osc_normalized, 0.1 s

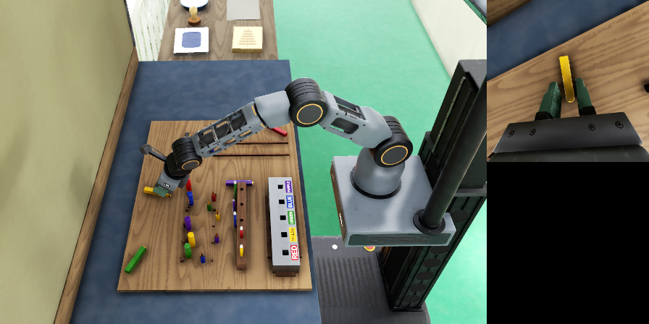R 715 61 51, 49 -12 -87, -26 -97 -1, 27. Base. Camera 469 936 1088, 0 -68 -73, -100 1 -1

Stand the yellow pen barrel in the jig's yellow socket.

[-0.001, -0.002, -0.025, 0.000, 0.000, 0.000, 0.43, 0.000, 0.000, 0.000]
